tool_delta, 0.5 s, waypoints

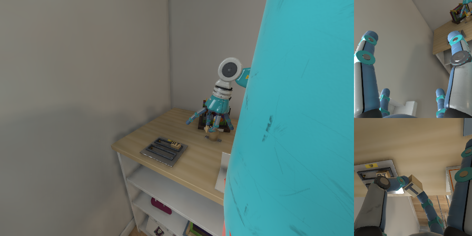R 128 234 419, -18 98 5, 5 6 -100, 23, tips 0 -18 123, 92 0 113, 0 18 123, -89 0 114. L -436 -35 -170, 17 7 98, 98 -11 -16, 126, tips 0 73 123, 73 0 123, 0 -73 123, -73 0 123. Base. Head -59 25. Camera 376, 0 42 91, 100 0 0

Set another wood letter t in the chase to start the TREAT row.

R396508559496516543485t500503499i501500499m500496498r500500500 L500500500
